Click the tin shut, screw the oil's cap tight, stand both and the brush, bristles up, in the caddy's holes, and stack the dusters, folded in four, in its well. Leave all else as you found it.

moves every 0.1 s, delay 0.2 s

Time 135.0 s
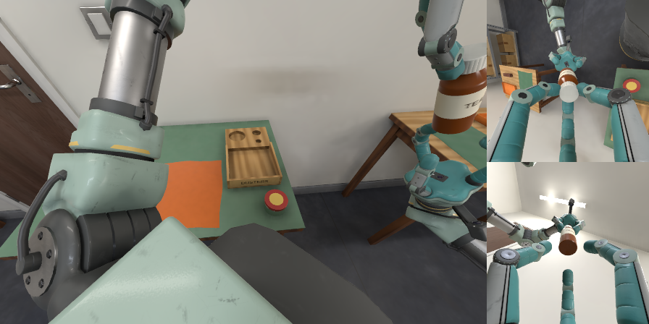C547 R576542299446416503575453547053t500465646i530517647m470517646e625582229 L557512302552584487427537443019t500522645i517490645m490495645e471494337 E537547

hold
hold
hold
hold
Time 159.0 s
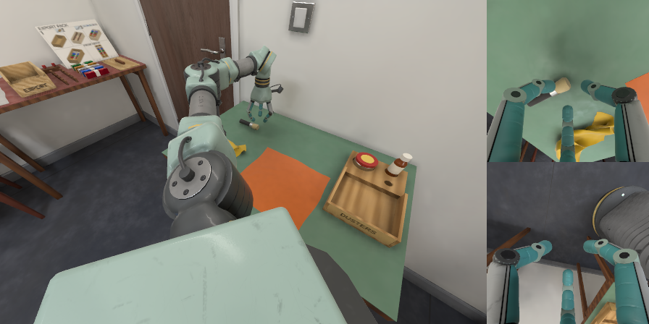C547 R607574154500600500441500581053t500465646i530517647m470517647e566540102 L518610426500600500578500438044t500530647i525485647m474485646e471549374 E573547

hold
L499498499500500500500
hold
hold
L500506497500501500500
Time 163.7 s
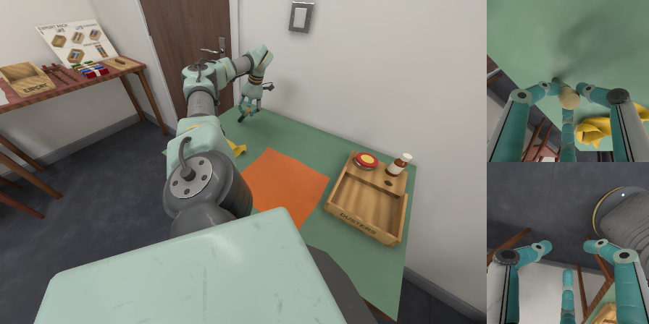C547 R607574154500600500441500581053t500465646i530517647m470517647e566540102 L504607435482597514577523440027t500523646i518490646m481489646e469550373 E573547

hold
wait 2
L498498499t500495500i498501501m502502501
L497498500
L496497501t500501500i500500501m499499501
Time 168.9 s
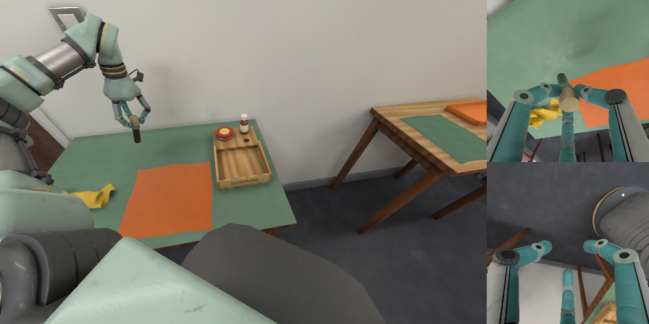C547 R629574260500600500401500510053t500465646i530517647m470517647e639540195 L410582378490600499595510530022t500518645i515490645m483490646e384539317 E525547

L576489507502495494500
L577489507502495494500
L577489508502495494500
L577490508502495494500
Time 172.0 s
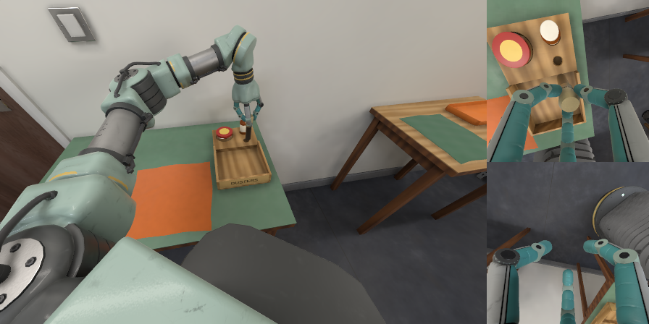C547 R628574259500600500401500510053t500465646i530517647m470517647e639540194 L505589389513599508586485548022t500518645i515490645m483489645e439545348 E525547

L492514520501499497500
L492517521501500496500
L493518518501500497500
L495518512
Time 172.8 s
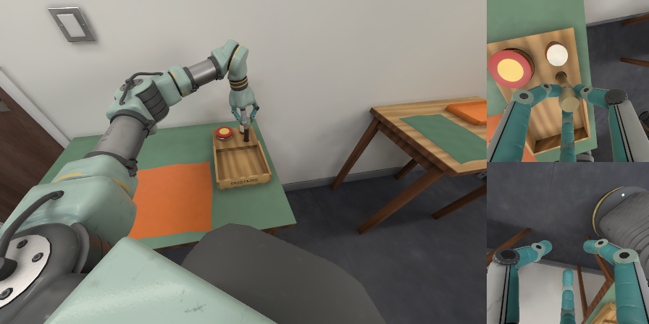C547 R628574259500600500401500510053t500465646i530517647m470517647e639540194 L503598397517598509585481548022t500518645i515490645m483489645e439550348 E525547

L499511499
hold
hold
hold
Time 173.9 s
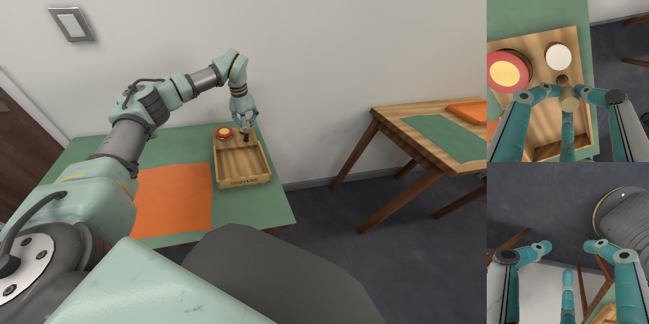C547 R628574259500600500401500510053t500465646i530517647m470517647e639540194 L503602397517598509585481548021t500518645i515491645m483489645e438553348 E525547

Lt500501500i499500500m500501500
Lt500502500i501499500m499499500
Lt500503500i502499500m498499500
L500499499t500503500i503498500m497498500
Lt500508500i509495500m492496500
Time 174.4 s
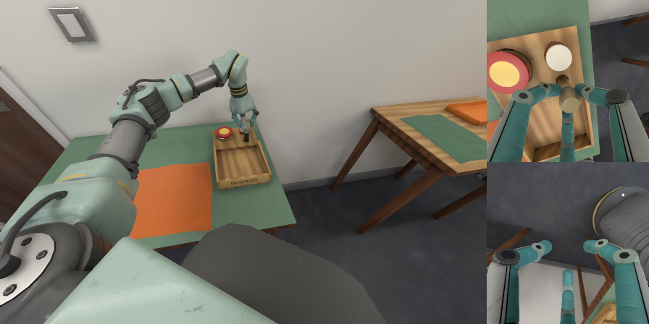C547 R628574259500600500401500510053t500465646i530517647m470517647e639540194 L503603397517598509585481548025t500520645i516490645m482489646e438554348 E525547

Lt500517501i516491501m485492501
L499498499t500517501i516491501m486493501
hold
hold
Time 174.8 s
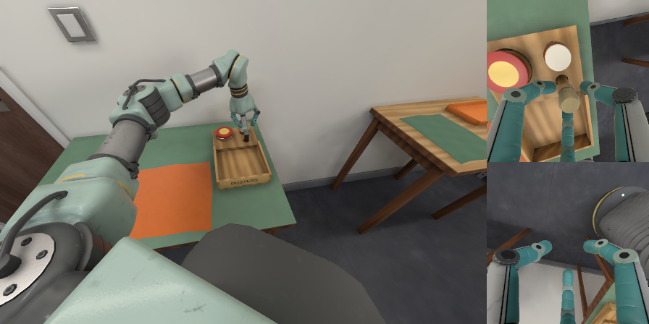C547 R628574259500600500401500510053t500465646i530517647m470517647e639540194 L503603397517598509585481548048t500532646i527484646m472483646e438554348 E525547

Lm498499500
Lt500501500
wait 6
L499493499
L499483499
L499470499
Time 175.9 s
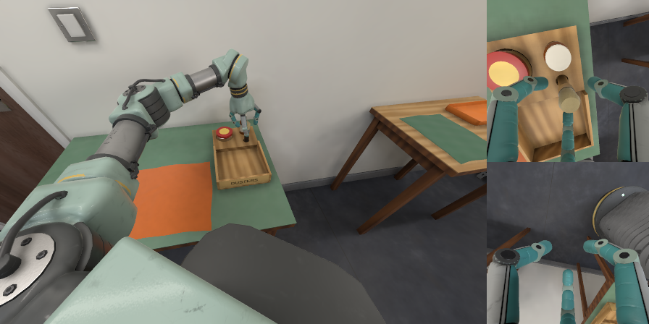C547 R628574259500600500401500510053t500465646i530517647m470517647e639540194 L503603397517598509585481548065t500541646i535479646m465480646e438554348 E525547

L499458499
L499454499
L499459499
L499470499
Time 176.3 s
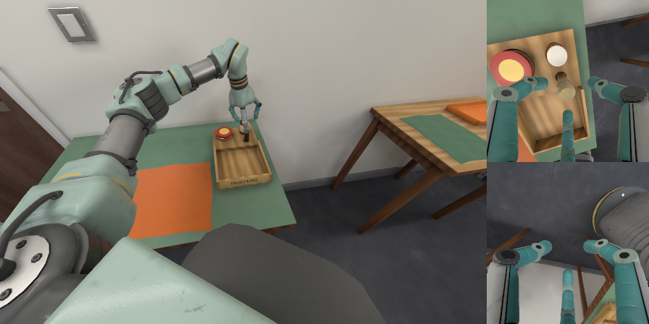C547 R628574259500600500401500510053t500465646i530517647m470517647e639540194 L503594397517598509585481548065t500541646i535479646m465480646e439549348 E525547

L499482499
hold
hold
hold
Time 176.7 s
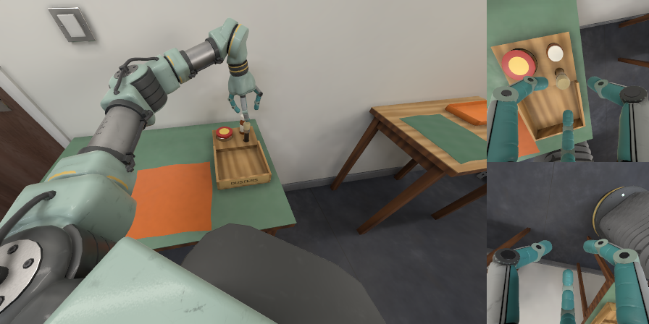C547 R628574259500600500401500510053t500465646i530517647m470517647e639540194 L503585397517598509585481548065t500541646i535479646m465480646e440543348 E525547

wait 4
L499498499
hold
hold
B499502504
B495507517
B490515535
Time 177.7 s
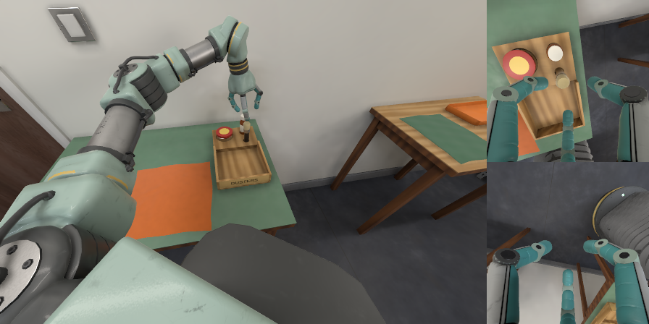C547 R628574259500600500401500510053t500465646i530517647m470517647e639540194 L503585397517598509585481548065t500541646i535479646m465480646e440542347 E525547

B485522552
B482526562
B481527565
B483525560
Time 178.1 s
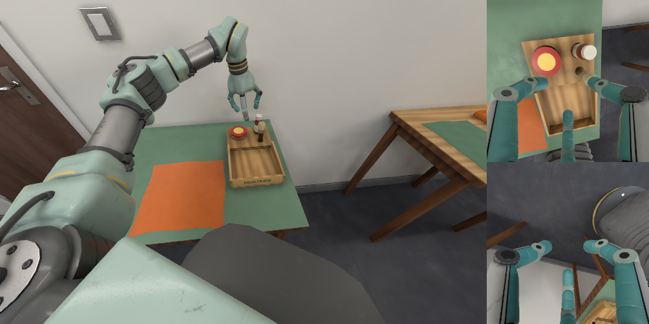C547 R627575259500600500401500510053t500465646i530517647m470517647e637540194 L502585397517598509586481548065t500541646i535479646m465480646e437542347 E525547

B486521550
B490515535
B495507518
B498505513
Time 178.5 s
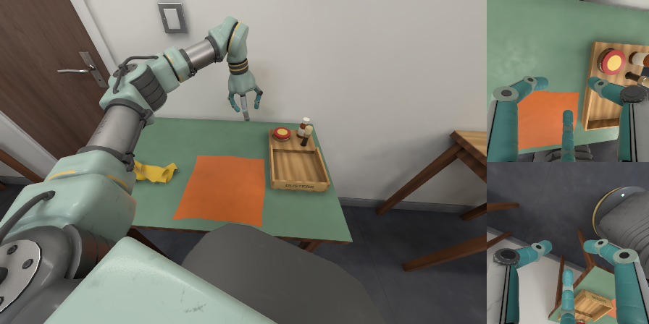C547 R629574259500600500401500510053t500465646i530517647m470517647e640540194 L503585397518598509585480548065t500541646i535479646m465480646e441542347 E525547

B497511524
B494520542
B492527556
B491531563
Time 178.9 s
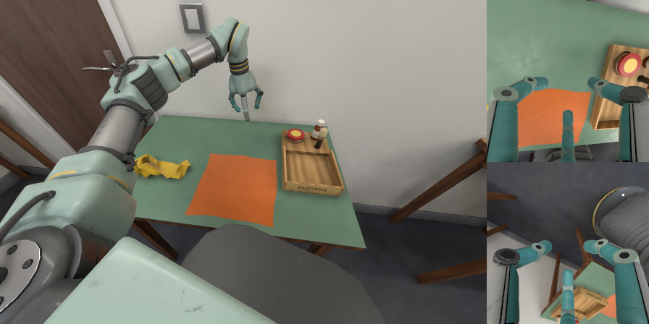C547 R628575260499600500401499510053t500465646i530517647m470517647e637540195 L503585397516598509586481548065t500541646i535479646m465480646e438542348 E525547

B491532564
B492528558
L504497497 B493522547
B496514530
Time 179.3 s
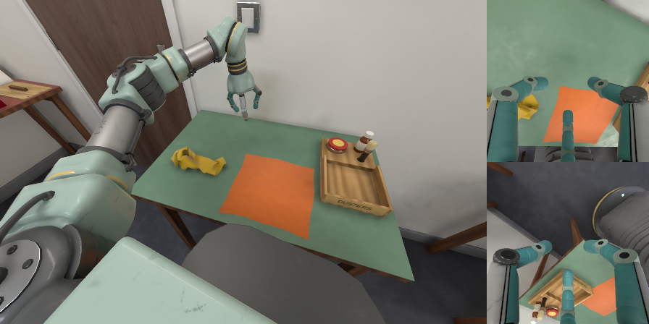C548 R628573259501600500401501510053t500465646i530517647m470517647e640539194 L503585397518598509585480548065t500541646i535479646m465480646e440542347 E525547

hold
hold
hold
hold
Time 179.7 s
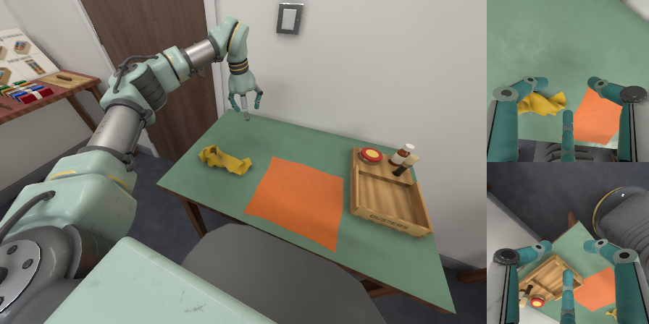C547 R629574259501600500401501510053t500465646i530517647m470517647e640540194 L504585397518598509585480548065t500541646i535479646m465480646e442542347 E525547

hold
hold
hold
hold
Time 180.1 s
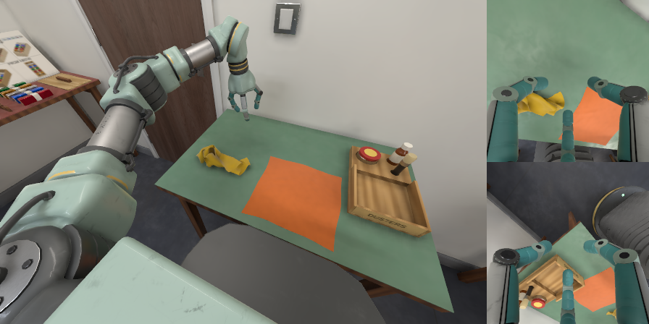C547 R628574259500600500401500510053t500465646i530517647m470517647e639540194 L503585397517598509586481548065t500541646i535479646m465480646e440542347 E525547

hold
E495500
E477500
E450500
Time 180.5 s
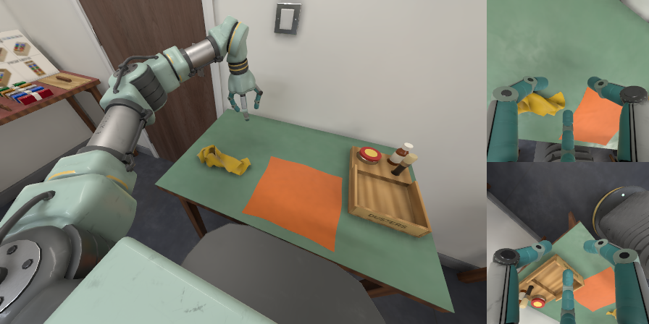C547 R628574259500600500401500510053t500465646i530517647m470517647e639540194 L503585397517598509585481548065t500541646i535479646m465480646e440542347 E525547

E429500
E428500
E449500
hold
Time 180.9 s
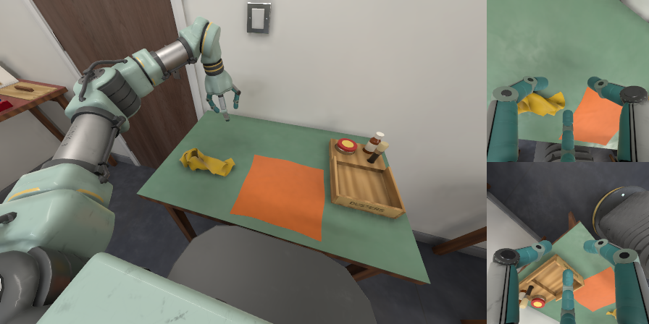C547 R622574279500600500400500494053t500465646i530517647m470517647e643540217 L477585396515598512577481561065t500541646i535479646m465480646e422542337 E516547

hold
hold
hold
hold
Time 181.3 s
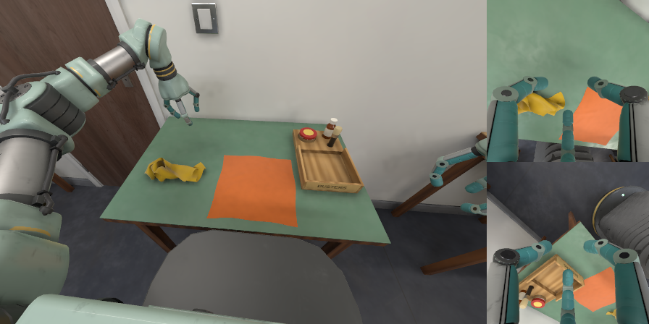C547 R612574300500600500403500477053t500465646i530517647m470517647e643540242 L449585389513598514565481573065t500541646i535479646m465480646e405542322 E506547

hold
R488501503t500496500i504503500m496502500 L506500497500498500500
R476503507500499500500t500494500i505503500m494503500 L514502495499496500500
R459507513500498500500m495503500 L523505493498494501500
R446510518500497500500 L529506493497492501500
R436513520500497500500 L535508491497490502500
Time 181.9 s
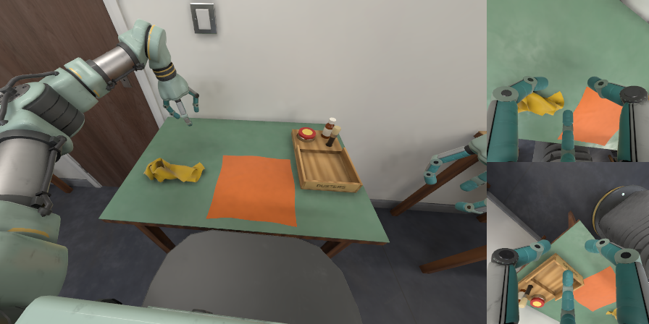C547 R609575301500600500403500477060t500462646i533519647m467519647e643539244 L449585389513598514564481575065t500541646i535479646m465480646e405542322 E505547

R430514520500497500500 L539509490497489502500
R428515518500497501500 L542510489497488502500
R427516516500496501500 L544511488497488501500
R426517512500496501500 L545513488496488501500
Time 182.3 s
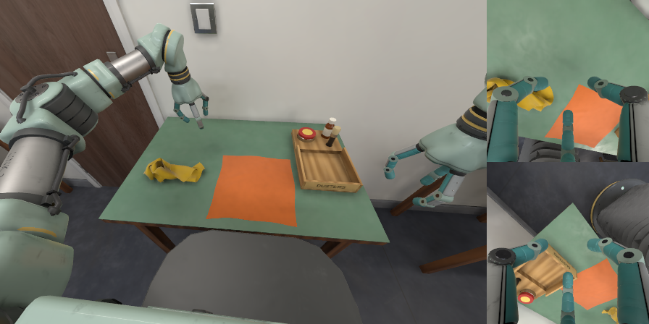C547 R592578307501600500403501474065t500459646i535520647m465520647e639538259 L459588386510599512556484581065t500541646i535479646m465480646e411543324 E505547

R426519509 L545514488496488501500
R425520506501497501500 L545515488496487502500
R426521504501497501500 L545516488496487502500
R426521502500497501500e447514557 L545517488497488502500
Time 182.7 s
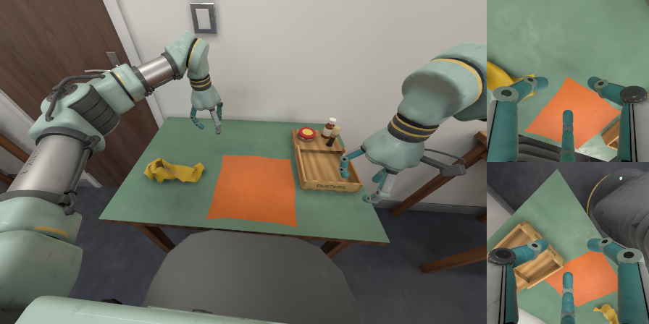C547 R569584312501600499405501470065t500459646i535520647m465520647e629539279 L473592383507599509546488588065t500541646i535479646m465480646e420545328 E505547

R426522500500497501500 L544518489497488502500
R427524499500496500500 L543518489497488501500
R428526498 L543519489497488501500
R429528497500496500500 L541519489497489501500
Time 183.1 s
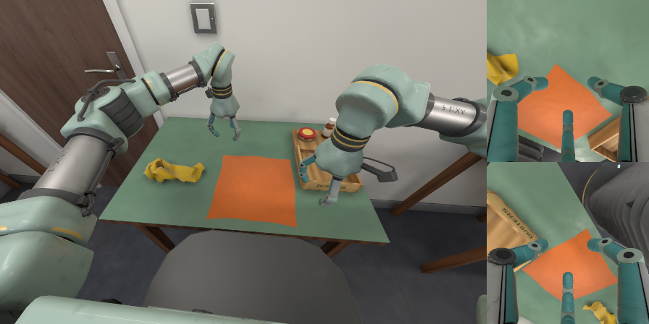C547 R547591314500600500406500467065t500459646i535520647m465520647e613543298 L487597380504600506534493594065t500541646i535479646m465480646e432548330 E505547

R430529496500497501500 L539519489497489501500
R432529496501497501500 L535517490497490501500e540516500
R436528495501497501500 L531515491498491501500
R447523495 L525512493498493501500
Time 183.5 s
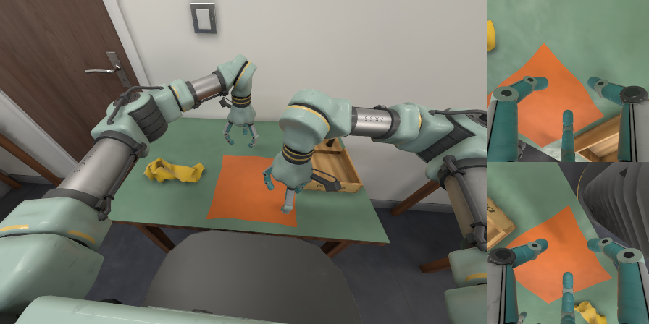C547 R525600314501600500407501464065t500459646i535520647m465520647e593550311 L500604376502600503522497598065t500541646i535479646m465480646e444551331 E505547

R459517496500498501500 L520510494499495501500
R475510497 L513506495
hold
L502500498500499500500
